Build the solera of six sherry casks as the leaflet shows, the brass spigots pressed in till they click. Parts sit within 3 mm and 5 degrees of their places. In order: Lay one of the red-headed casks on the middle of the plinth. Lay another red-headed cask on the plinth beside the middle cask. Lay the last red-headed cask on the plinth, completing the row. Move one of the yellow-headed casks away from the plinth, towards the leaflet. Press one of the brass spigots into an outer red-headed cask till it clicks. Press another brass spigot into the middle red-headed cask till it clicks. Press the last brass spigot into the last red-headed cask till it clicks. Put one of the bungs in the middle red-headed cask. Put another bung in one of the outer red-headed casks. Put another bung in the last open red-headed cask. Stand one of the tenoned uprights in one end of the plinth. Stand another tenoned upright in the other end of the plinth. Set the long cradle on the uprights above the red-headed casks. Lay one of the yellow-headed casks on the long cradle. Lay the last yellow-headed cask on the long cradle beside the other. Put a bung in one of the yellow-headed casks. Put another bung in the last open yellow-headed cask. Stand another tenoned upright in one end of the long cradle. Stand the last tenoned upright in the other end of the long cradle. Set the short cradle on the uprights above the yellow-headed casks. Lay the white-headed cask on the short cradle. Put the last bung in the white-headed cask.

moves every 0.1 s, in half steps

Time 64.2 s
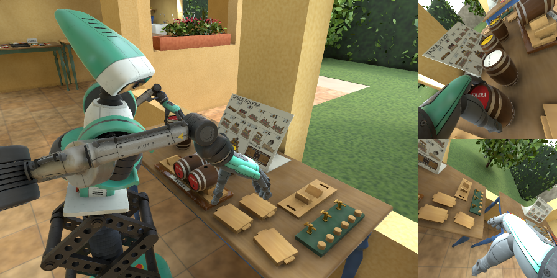C526 R519601382501600500594499535096t515488623i521606624m504606625r487607622l472604602e421561336 L451655611508600496407509537087t516506625i522405626m503403625r487406621l473410609e380630560

L502494499
L500484500t500452499i499520500m501523497
L500472500499500498500
L500460500t498453499m501524497r501508501
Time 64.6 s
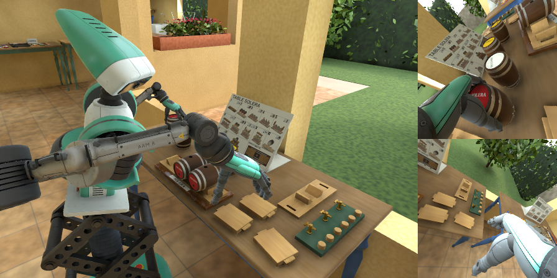C526 R519601382501600500594499535096t515488623i521606624m504606625r487607622l472604602e421561336 L451651611509599496408510537087t517505625i522405626m503403625r487406621l473410609e380629561

L500456500
L498460501
L500468500t497454500i499521501r501507500
L500480500
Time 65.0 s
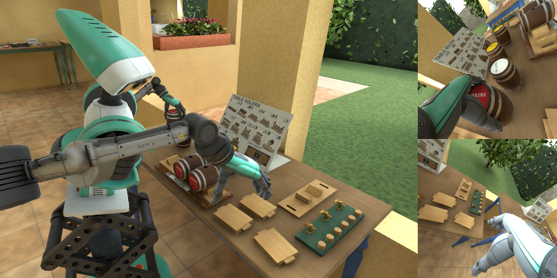C526 R519601382501600500594499535096t515488623i521606624m504606625r487607622l472604602e421561336 L451644611509599496408510537087t516506625i522405626m503403625r487406622l473410609e381627563

hold
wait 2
L499496498
hold
Lt497455500m501525498
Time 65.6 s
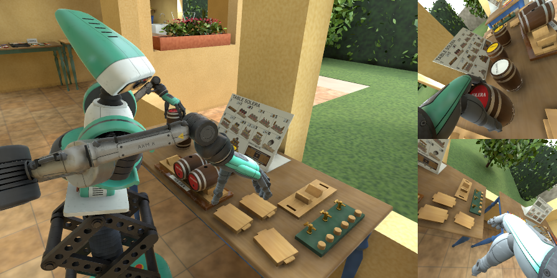C526 R519601382501600500594499535096t515488623i521606624m504606625r487607622l472604602e421561336 L451644611509599496408510537088t516505625i522404626m503402625r487405622l473410609e381627563

L500498500
L500496500
L503482500498496501500
L506464500498490501500
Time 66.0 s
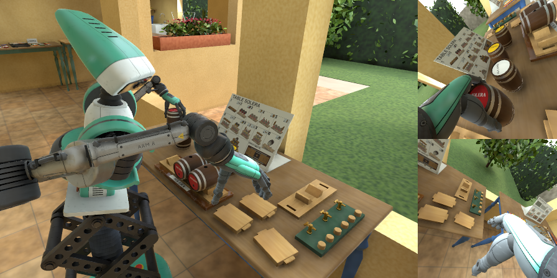C526 R519601382501600500594499535096t515488623i521606624m504606625r487607622l472604602e421561336 L451642612509599495407510535088t515505625i522404626m504402625r487405621l473410609e381626563

L506442500500480503500
L506426500500472503500
L503422500500468503500
L501428502500464500500
